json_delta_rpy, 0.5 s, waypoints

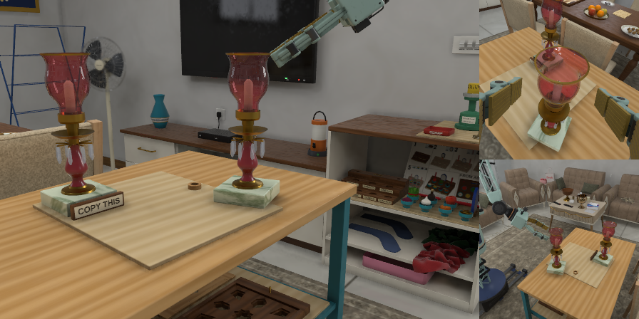R 833 121 356, 66 47 -59, 58 -82 1, 127. Base. Camera 247 1016 390, 60 -76 -26, -79 -62 0

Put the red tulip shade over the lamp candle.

{"arm": {"position": {"x": -34.3, "y": -25.4, "z": 42.5}, "rotation": {"roll": 0.1, "pitch": 0.4, "yaw": 0.3}}, "base": {"forward": 0.0, "left": -0.1, "turn_left": 0.0}}
